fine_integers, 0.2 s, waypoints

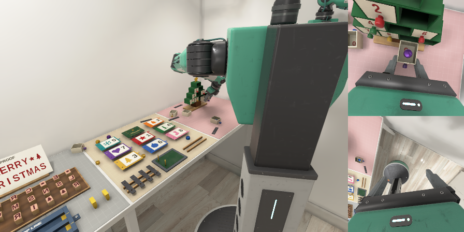R 492 -304 1244, 0 0 -100, 0 -100 0, 110. L 744 243 854, 28 41 -87, 83 -56 0, 47. Base. Camera -631 201 1366, 88 20 -43, 20 -98 -6
49214,-30438,124412,-31402,0,40,11000,74403,24266,85364,-24929,-13164,-6662,4684,0,0,0

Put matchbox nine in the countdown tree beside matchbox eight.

49229,-30434,124406,-31413,1,32,11000,75260,25557,85362,-24878,-13247,-6655,4365,8,-4,-3
